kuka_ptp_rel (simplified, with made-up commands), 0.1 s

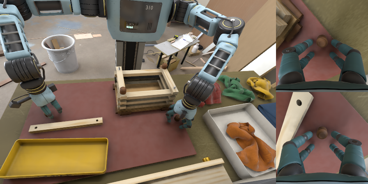R joints 104 78 -119 102 -91 74 -15, 434 -414 33, 0 0 -100, -79 -61 0, 43, tips 18 -30 131, 19 29 131, -19 28 131, -19 -28 131. L joints 95 24 -112 75 -80 72 97, 548 128 32, 0 0 -100, 65 76 0, 42, tips 18 29 131, 19 -29 131, -19 -28 131, -19 28 131. Torso joints 662. Base. Camera 790 -162 551, -62 20 -76, 17 98 12

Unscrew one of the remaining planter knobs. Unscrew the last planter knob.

R: PTP_REL {A1 0.54, A2 0.22, A3 0.42, A4 0.26, A5 0.18, A6 0.92, A7 0.01}
R: GRIP(42.4)
L: PTP_REL {A1 0.55, A2 0.29, A3 0.21, A4 0.41, A5 0.22, A6 0.51, A7 0.04}
L: GRIP(42.0)
